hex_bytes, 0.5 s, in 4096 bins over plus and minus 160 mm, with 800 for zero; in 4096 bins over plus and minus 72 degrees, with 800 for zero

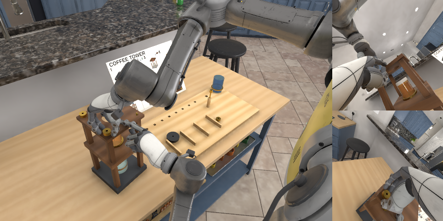R -165 513 501, 1 100 1, -92 1 40, 29, tips 15 28 134, 27 73 135, 6 75 135, -11 44 69. L -106 585 524, -75 49 45, 43 87 -24, 0, tips 27 -85 102, 31 -119 131, 5 -44 70, -11 -40 63. Base. Camera 836, 2 65 76, 100 -2 0

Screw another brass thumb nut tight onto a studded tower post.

8018198137F27FF3C2D6580784C7FF7FE79B7FE80B7A48018007FF817805800802800800800FFF800800800800800800800800800800800800800800800
